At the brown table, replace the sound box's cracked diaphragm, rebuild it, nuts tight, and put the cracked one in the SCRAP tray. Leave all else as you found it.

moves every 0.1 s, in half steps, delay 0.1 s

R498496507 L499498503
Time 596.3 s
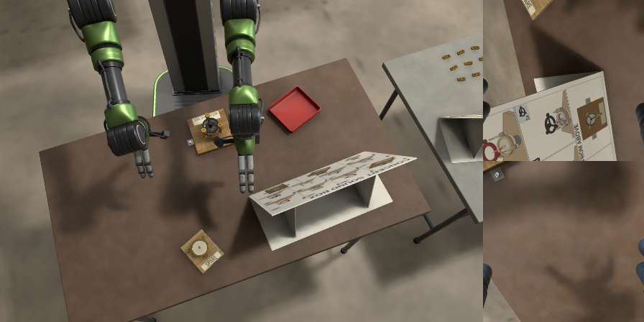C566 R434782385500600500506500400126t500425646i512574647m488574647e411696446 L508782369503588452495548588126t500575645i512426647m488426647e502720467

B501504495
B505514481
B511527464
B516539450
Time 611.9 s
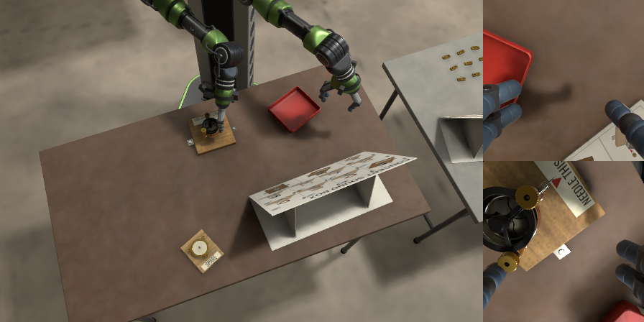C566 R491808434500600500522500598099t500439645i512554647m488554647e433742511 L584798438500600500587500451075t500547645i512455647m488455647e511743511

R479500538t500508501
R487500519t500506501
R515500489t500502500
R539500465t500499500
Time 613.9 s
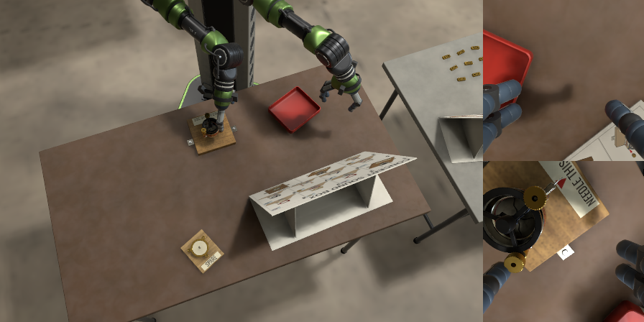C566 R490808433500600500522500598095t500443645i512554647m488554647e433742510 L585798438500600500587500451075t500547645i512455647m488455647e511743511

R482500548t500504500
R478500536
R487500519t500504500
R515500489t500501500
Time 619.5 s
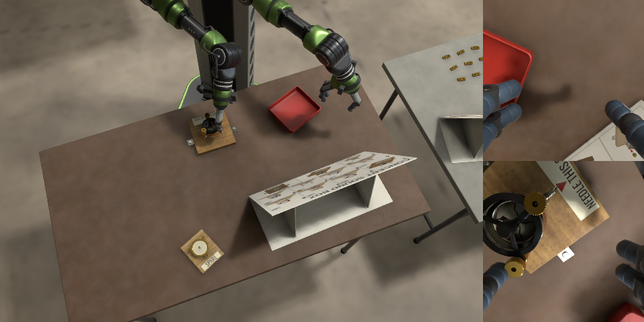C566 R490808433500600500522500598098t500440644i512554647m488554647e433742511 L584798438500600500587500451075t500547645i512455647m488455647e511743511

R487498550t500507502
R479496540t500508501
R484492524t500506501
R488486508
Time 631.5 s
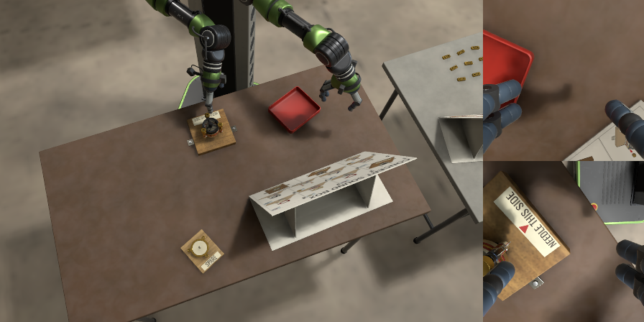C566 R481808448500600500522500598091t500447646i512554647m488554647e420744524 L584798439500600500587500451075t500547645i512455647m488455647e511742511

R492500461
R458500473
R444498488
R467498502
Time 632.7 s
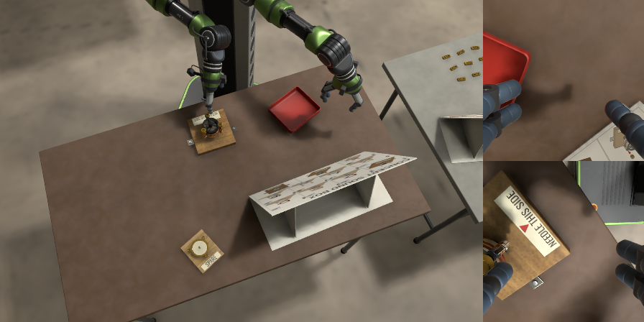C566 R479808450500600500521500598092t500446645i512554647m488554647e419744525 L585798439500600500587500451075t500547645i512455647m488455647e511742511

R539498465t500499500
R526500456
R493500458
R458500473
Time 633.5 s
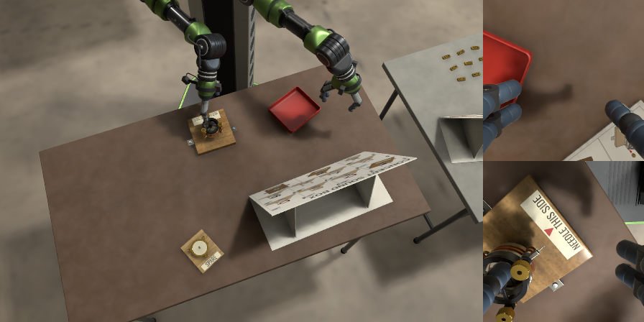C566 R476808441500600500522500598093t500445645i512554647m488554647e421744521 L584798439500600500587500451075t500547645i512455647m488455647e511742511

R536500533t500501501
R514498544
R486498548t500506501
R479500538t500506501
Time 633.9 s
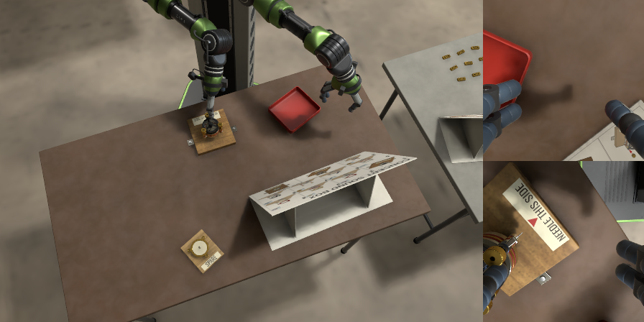C566 R481808446500600500521500598096t500441645i512554647m488554647e422744521 L585798438500600500587500451075t500547645i512455647m488455647e511743511

R487502519t500505501
R517500488
R539498465t500499500
R526498456
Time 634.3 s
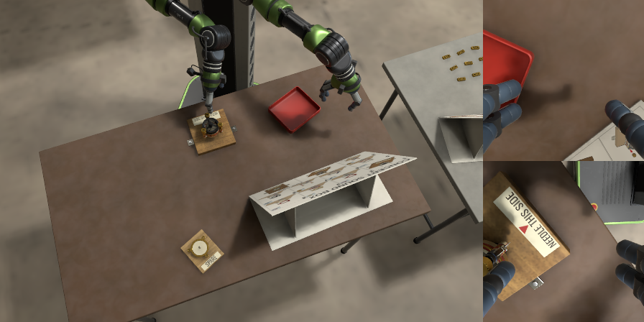C566 R481808448500600500522500598091t500447646i512554647m488554647e420744524 L584798439500600500587500451075t500547645i512455647m488455647e511742511

R492498461
R458500473
R442500489
R467498502
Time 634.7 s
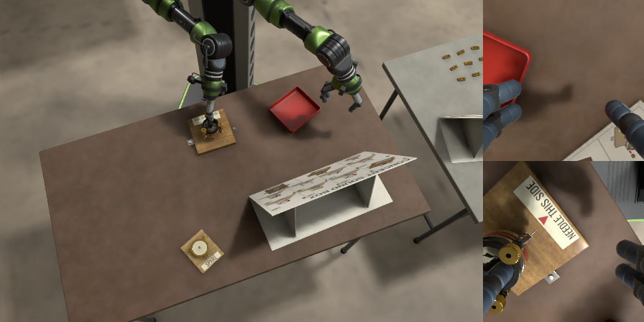C566 R479808441500600500522500598092t500445646i512554647m488554647e423744520 L585798438500600500587500451075t500547645i512455647m488455647e511743511

R506498511
R530498522
R536500533t500501500
R512500544
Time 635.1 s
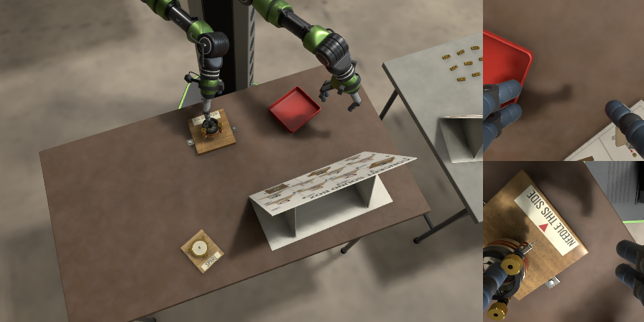C566 R480808444500600500522500598097t500440645i512554647m488554647e422744521 L584798438500600500587500451075t500547645i512455647m488455647e511743511

R486498548t500506500
R479494538t500506500
R484490522
R486486509t500507501
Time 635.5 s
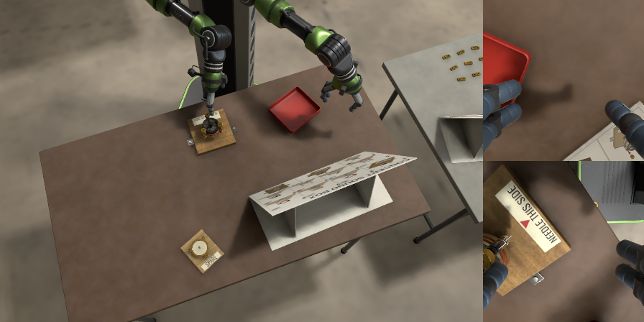C566 R481807449501600500519500598097t500441645i512554647m488554647e419744524 L585798439500600500587500451075t500547645i512455647m488455647e511743511

R493478490
R493484464t500499500
R491490440
R485498414
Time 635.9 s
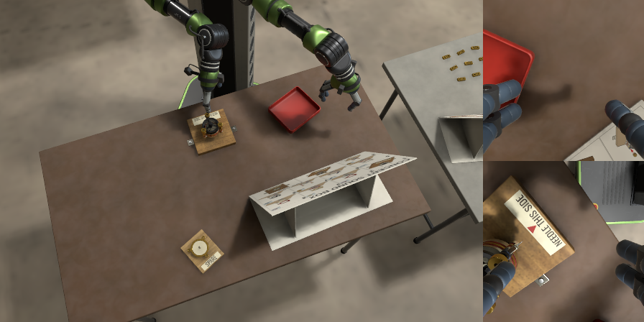C566 R478804444500600500522500598091t500446645i512554647m488554647e421744522 L584798439500600500587500451075t500547645i512455647m488455647e511743511

R483498400
R482502409t500499500
R482504430
R488514462
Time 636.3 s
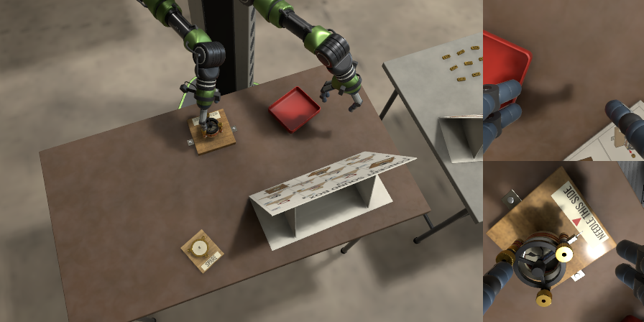C566 R475805428500600501522500598093t500445645i512554647m488554647e427743513 L585798438500600500587500451075t500547645i512455647m488455647e511743511

R493520485
R497516499
hold
hold
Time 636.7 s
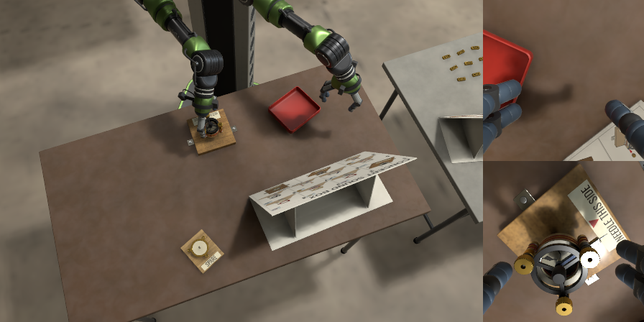C566 R475808426500600500522500598093t500445645i512554647m488554647e427743512 L585798439500600500587500451075t500547645i512455647m488455647e511743511

hold
R506500511
R512502519
R515502527
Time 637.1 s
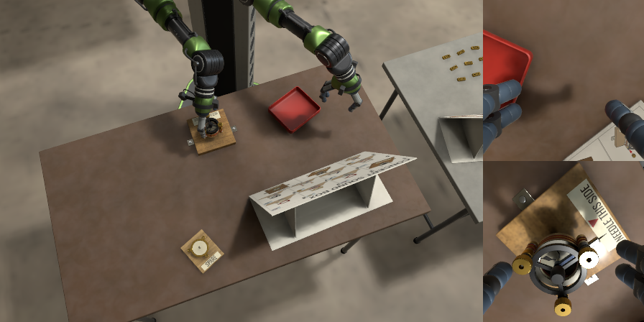C566 R476808427500600500522500598093t500444645i512554647m488554647e427743513 L585798438500600500587500451075t500547645i512455647m488455647e511743511

R512500530
R508500533
R505500534t500507501
R499500536t500510502
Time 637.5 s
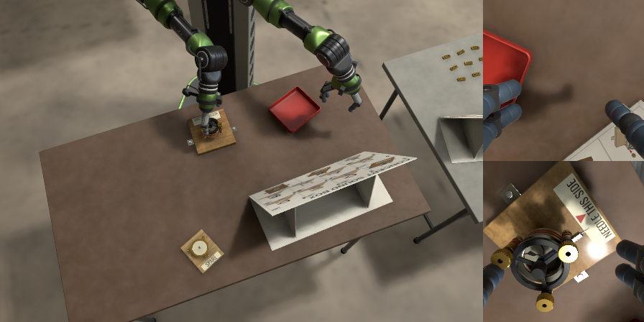C566 R478808430500600499521501598100t500437644i512554647m488554647e427743514 L585798438500600500587500451075t500547645i512455647m488455647e511743511

R496500533502502499500t500512502
R501502516t500511502
R511502496t500508501
R517500476t500504500
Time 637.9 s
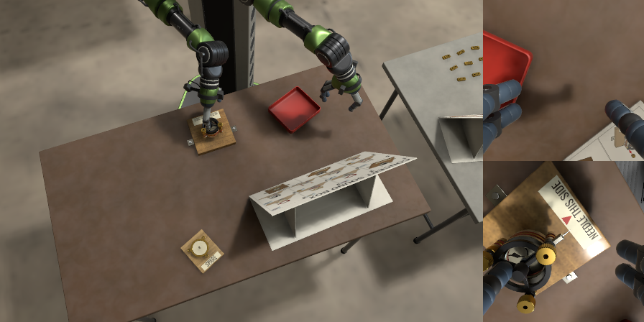C566 R479808434500600500522500598091t500446646i512554647m488554647e426743516 L584798439500600500587500451075t500547645i512455647m488455647e511742511

R514498464t500503500
R497498459t500499500
R484500461t500495500
R470500478t500496500
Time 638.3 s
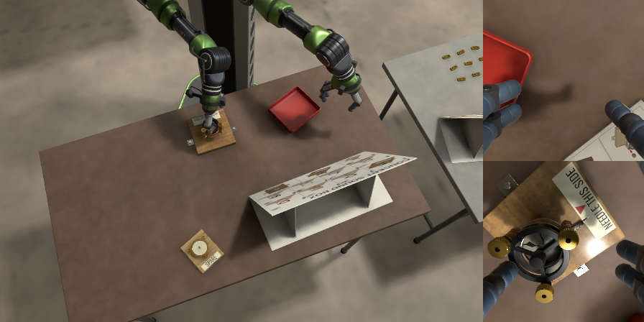C566 R480808428500600500522500598089t500449646i512554647m488554647e429742512 L585798439500600500587500451075t500547645i512455647m488455647e511743511

R465498494t500497500
R478496509
R497496518
R519496527
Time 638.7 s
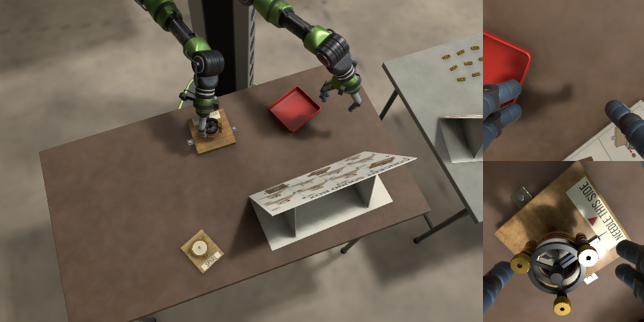C566 R476808427501600500522500598093t500445646i512554647m488554647e427743512 L584798439500600500587500451075t500547645i512455647m488455647e511742511

R526498536
R506500544
R483500547t500504500
R478500536
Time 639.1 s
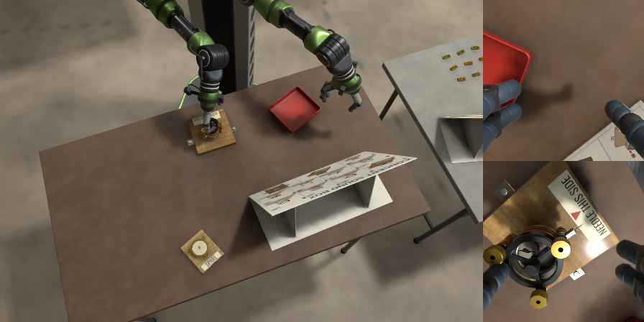C566 R479808433501600500521500598095t500443646i512554647m488554647e426743516 L585798438500600500587500451075t500547645i512455647m488455647e511743511

R489500518t500504500
R515500489t500501500
R537498465t500499500
R524500457
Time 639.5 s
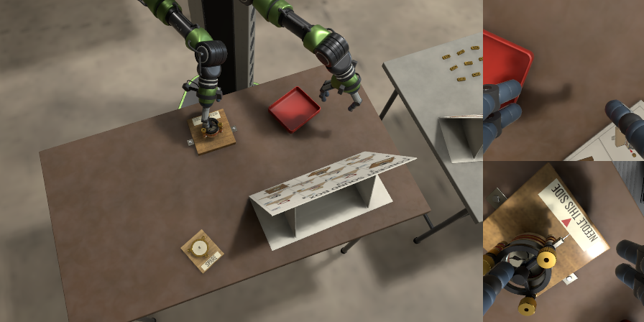C566 R479808433501600500522500598092t500446645i512554647m488554647e427743514 L584798439500600500587500451075t500547645i512455647m488455647e511743511

R492498461
R458498473
R444498488
R467498502
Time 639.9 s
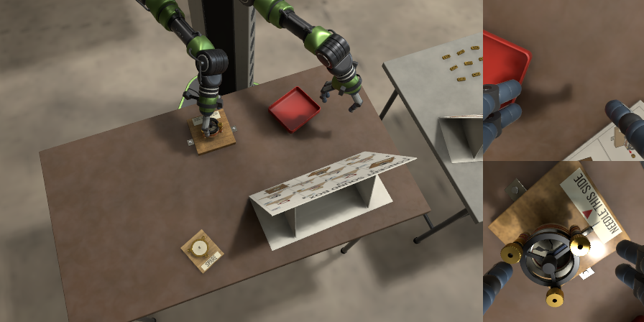C566 R477808427500600501522499598093t500445645i512554647m488554647e428743512 L585798438500600500587500451075t500547645i512455647m488455647e511743511

R504500511
R530498522
R536500533
R512500544
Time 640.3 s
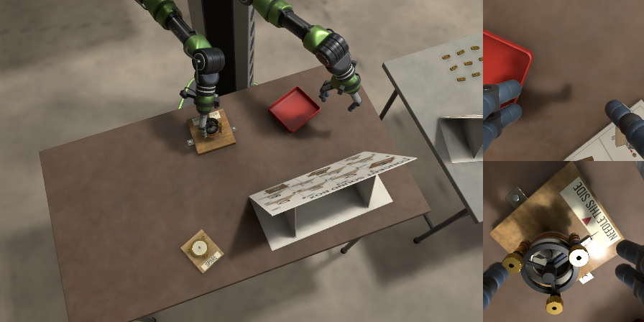C566 R477808428501600500522500598097t500440645i512554647m488554647e427743513 L584798439500600500587500451075t500547645i512455647m488455647e511743511

R486500548t500506501
R479498538t500507501
R487500519
R515500489
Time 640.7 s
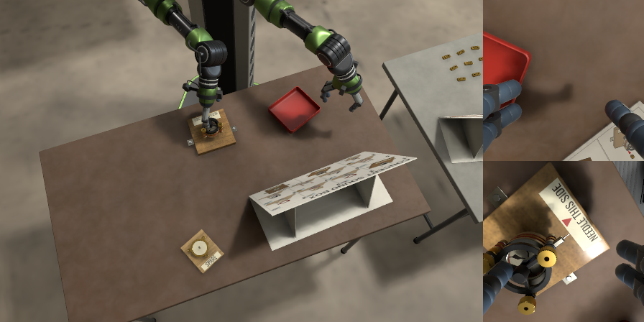C566 R477808435500600500521500598092t500446646i512554647m488554647e424744517 L585798439500600500587500451075t500547645i512455647m488455647e511742511

R539500465t500499500
R524500457
R492500461t500498500
R458498473
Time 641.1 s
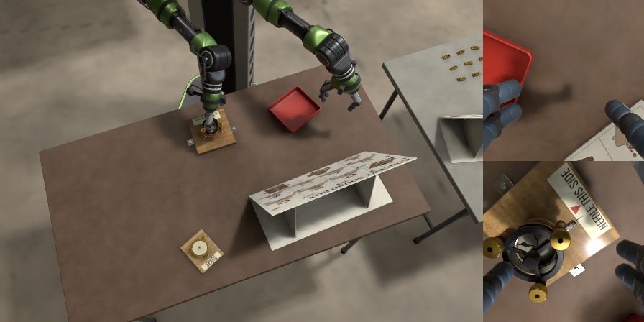C566 R480808428500600501522499598092t500445646i512554647m488554647e429742512 L585798438500600500587500451075t500547645i512455647m488455647e511743511

R444498488
R467498502
R504498511
R532498521
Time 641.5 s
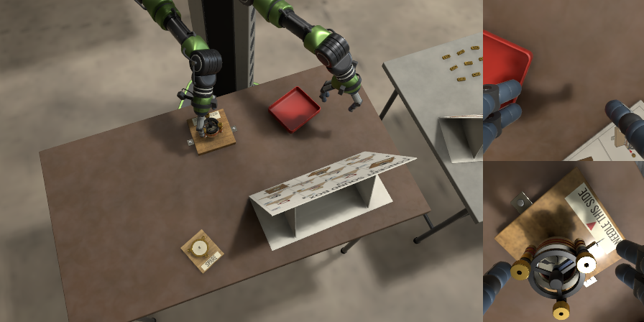C566 R474808427501600500522499598093t500444646i512554647m488554647e427743513 L584798439500600500587500451075t500547645i512455647m488455647e511742511

R536498533
R512500544t500504500
R486500548
R479500538t500506500
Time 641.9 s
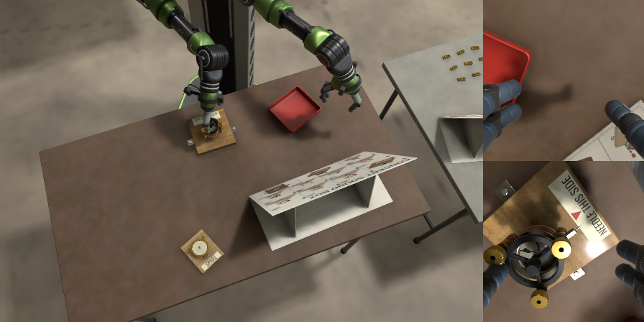C566 R479808433501600500521500598095t500443645i512554647m488554647e426743516 L585798438500600500587500451075t500547645i512455647m488455647e511743511

R487500519
R515500489
R539498465t500499500
R526500456
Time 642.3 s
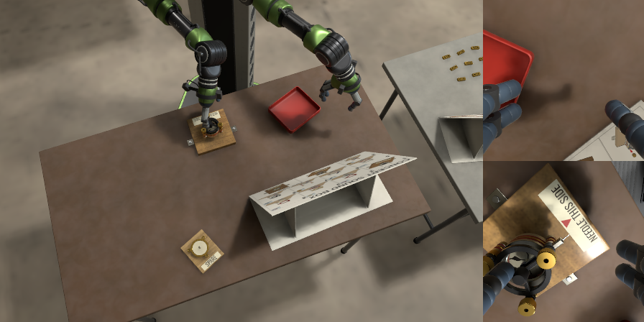C566 R479808433501600500522500598091t500446645i512554647m488554647e427743514 L584798439500600500587500451075t500547645i512455647m488455647e511742511

R493500458
R456500474
R442498489
R468498504
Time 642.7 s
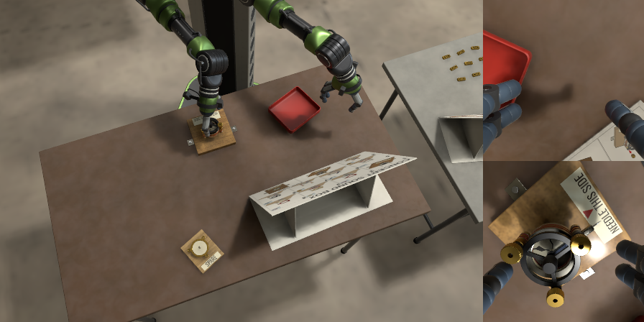C566 R477808427500600501522499598092t500445645i512554647m488554647e428743511 L585798438500600500587500451075t500547645i512455647m488455647e511743511

R504498511
R532498521
R536498533t500501501
R512498544
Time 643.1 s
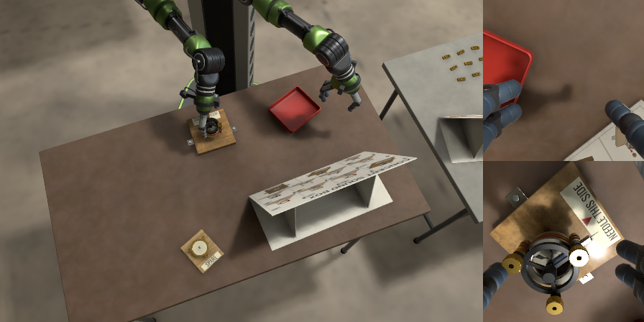C566 R477808428501600500522500598097t500441644i512554647m488554647e427743513 L584798439500600500587500451075t500547645i512455647m488455647e511743511

R486500548t500506501
R479500538t500506501
R487502519t500505501
R515500489
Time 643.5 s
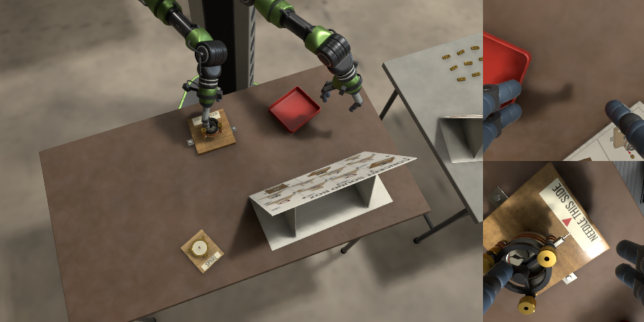C566 R477808435500600500521500598092t500446646i512554647m488554647e424744518 L585798439500600500587500451075t500547645i512455647m488455647e511742512

R539498465t500499500
R526498456
R494500460
R466500471
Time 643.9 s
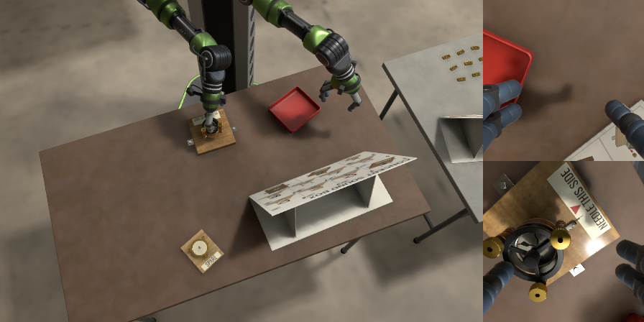C566 R481808429500600500522500598092t500445646i512554647m488554647e429743512 L584798438500600500587500451075t500547645i512455647m488455647e511743511

R457498482
R467498494
R481498500
hold
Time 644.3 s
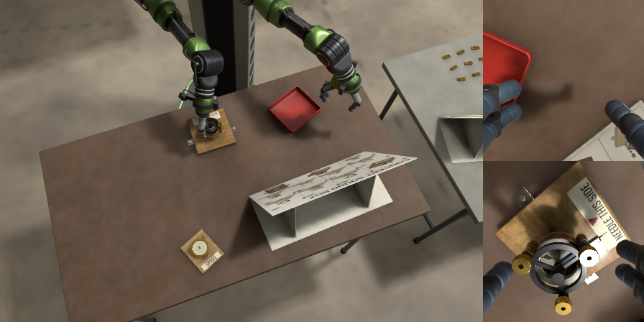C566 R475808426501600500522499598092t500445646i512554647m488554647e427743512 L585798439500600500587500451075t500547645i512455647m488455647e511742511

hold
hold
hold
R505498509
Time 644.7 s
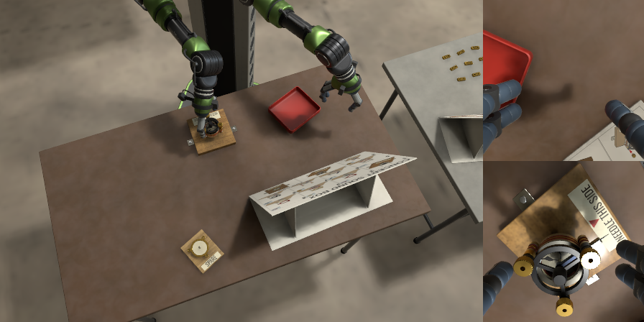C566 R475808426500600500522500598092t500445646i512554647m488554647e427743512 L585798438500600500587500451075t500547645i512455647m488455647e511743511

R514498517
R524500528
R527500538
R506500546t500501500
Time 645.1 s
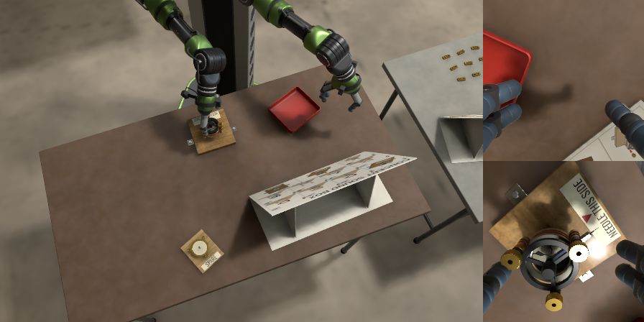C566 R478808428500600500522500598095t500443645i512554647m488554647e428743513 L585798438500600500587500451075t500547645i512455647m488455647e511743511

R482498548t500503500
R477498534
R488500516t500503500
R517500488
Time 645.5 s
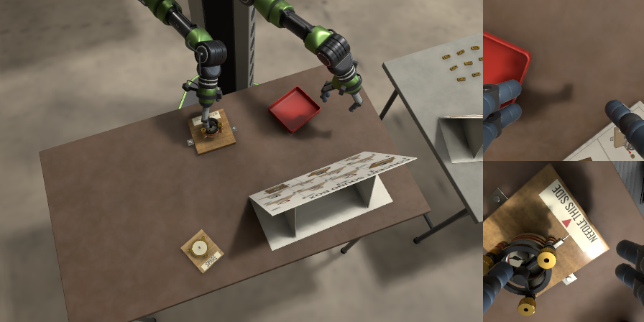C566 R477808435500600500521500598092t500445645i512554647m488554647e424744518 L585798439500600500587500451075t500547645i512455647m488455647e511742511

R537500465t500499500
R524500457t500499500
R492498461
R458498473
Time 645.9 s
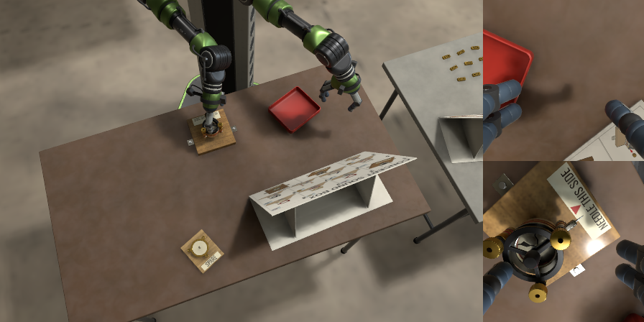C566 R480808428500600501522499598093t500445645i512554647m488554647e429742512 L585798438500600500587500451075t500547645i512455647m488455647e511743511

R444498488
R467498502
R504498511
R530498522
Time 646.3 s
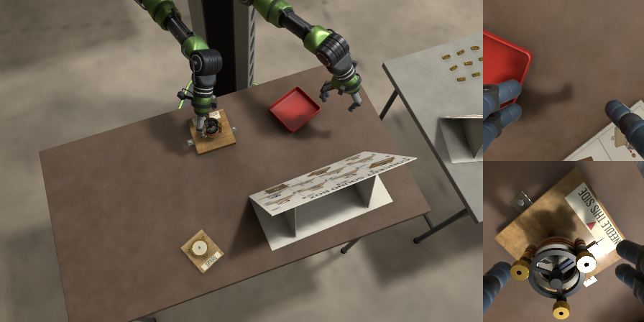C566 R474808427501600500522499598093t500444645i512554647m488554647e427743513 L584798439500600500587500451075t500547645i512455647m488455647e511742511

R536500533
R512500544
R486500548t500506501
R478500536t500506501
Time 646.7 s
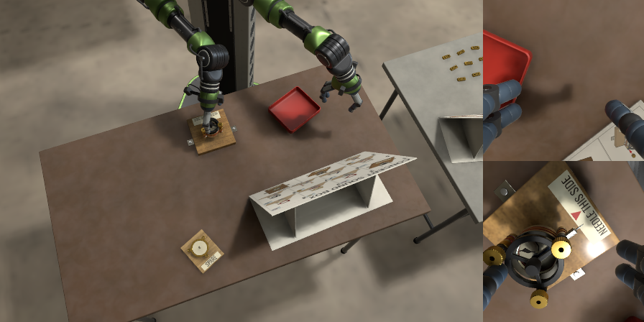C566 R479808432501600500522500598096t500441645i512554647m488554647e427743514 L585798438500600500587500451075t500547645i512455647m488455647e511743511

R487500519t500505501
R515500489
R539498465t500499500
R524500457
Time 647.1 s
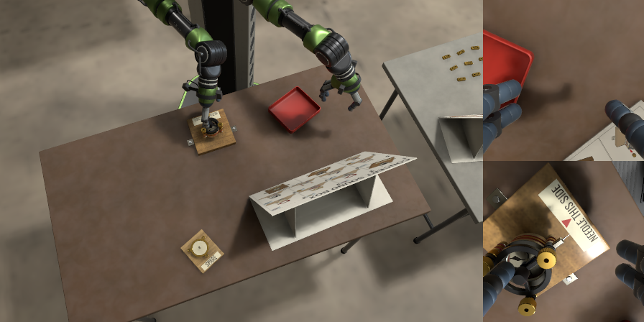C566 R479808433501600500522500598091t500446646i512554647m488554647e427743514 L584798439500600500587500451075t500547645i512455647m488455647e511742511

R492500461
R458500473
R444498488
R467498502
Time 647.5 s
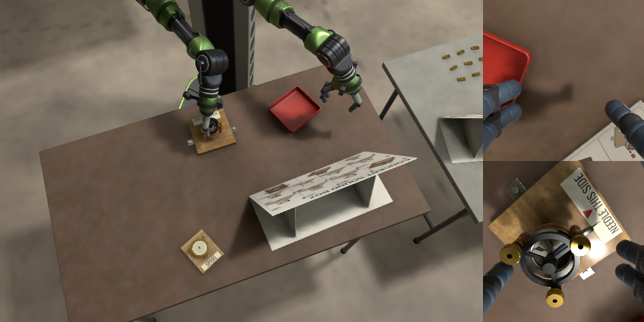C566 R477808427500600501522499598092t500445646i512554647m488554647e428743512 L585798438500600500587500451075t500547645i512455647m488455647e511743511

R504498511
R532498521
R536498533
R512498544t500503500
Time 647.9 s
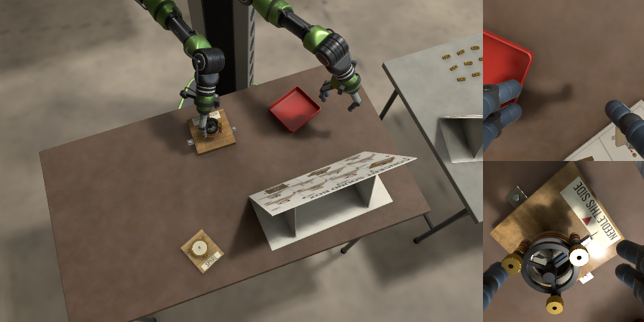C566 R478808429501600500522500598097t500441645i512554647m488554647e427743513 L584798438500600500587500451075t500547645i512455647m488455647e511743511

R486500548t500505500
R479500538t500505500
R487500519t500504500
R515500489
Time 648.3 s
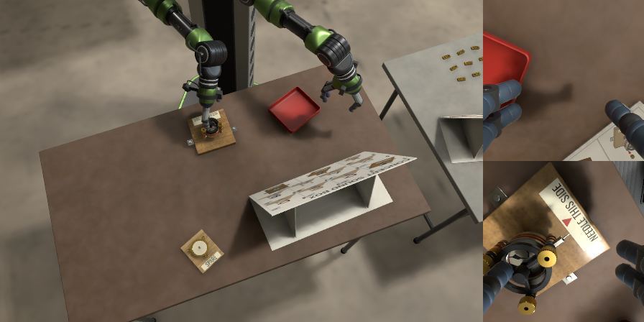C566 R477808435500600500521500598092t500445645i512554647m488554647e425744517 L585798439500600500587500451075t500547645i512455647m488455647e511742511

R539498465t500499500
R524500457
R492500461
R458500473
